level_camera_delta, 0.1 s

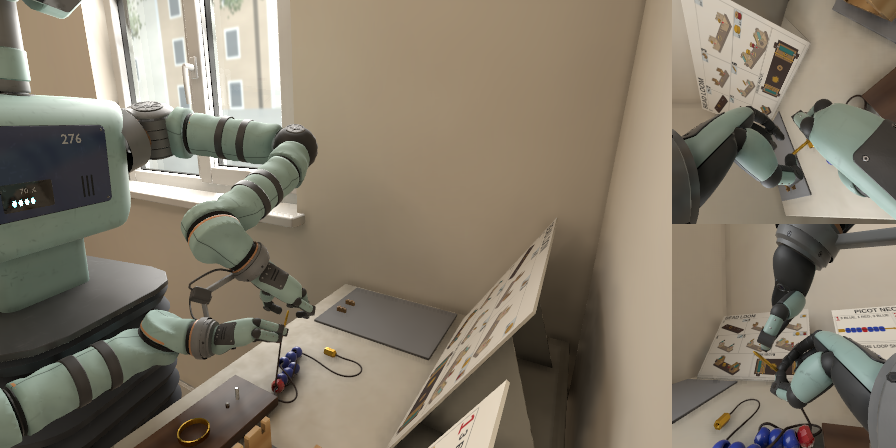R -86 350 552, 82 41 40, 57 -54 -62, 0, tips 14 32 90, 16 42 92, 6 38 53. L -81 321 573, 3 86 52, -97 -9 22, 14, tips 14 -21 91, 14 -58 91, 5 -36 62. Base. Camera 1242, 0 27 96, 100 0 0

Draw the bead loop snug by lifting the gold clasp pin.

R500500500t502510495i502491494m500500500 L507502501497520506499t500500500i500500500m500500500 B500500500
